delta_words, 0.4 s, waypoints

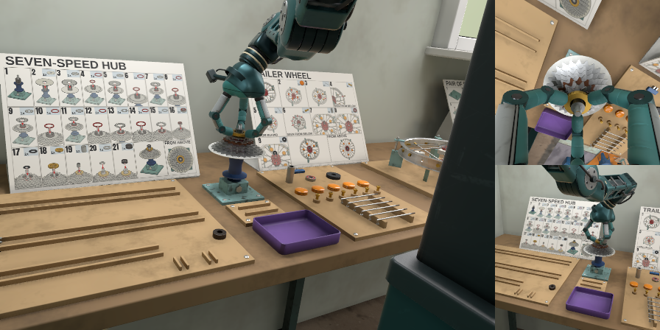R 7 234 900, 0 100 0, 89 0 46, 34, tips 0 -25 135, 22 13 136, -21 12 135. Base. Camera 367, 4 32 95, 99 -11 0

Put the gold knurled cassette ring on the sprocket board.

R left 3 up 51 near 2 tipaway 0 close 14t500506497i491494495m508496496 B500500500
